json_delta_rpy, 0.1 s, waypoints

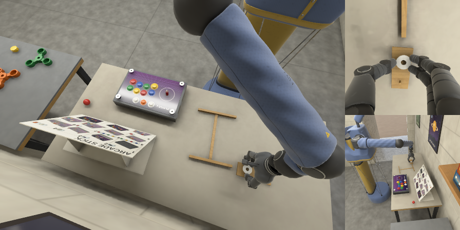R 796 96 39, 0 0 -100, -99 -12 0, 30, tips 0 -27 176, 15 27 178, -15 26 177. Base. Camera 971 -182 765, -36 -17 -92, -40 92 -1

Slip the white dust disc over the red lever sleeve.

{"arm": {"position": {"x": -7.6, "y": -57.8, "z": 20.0}, "rotation": {"roll": 0.0, "pitch": 0.2, "yaw": 0.8}, "grip": 0.11, "thumb": {"thumb_x": 0.0, "thumb_y": 4.9, "thumb_z": -1.2}, "index": {"index_x": 0.0, "index_y": -4.7, "index_z": -0.9}, "middle": {"middle_x": 0.0, "middle_y": -3.6, "middle_z": 0.1}}, "base": {"forward": 0.0, "left": 0.1, "turn_left": 0.0}}
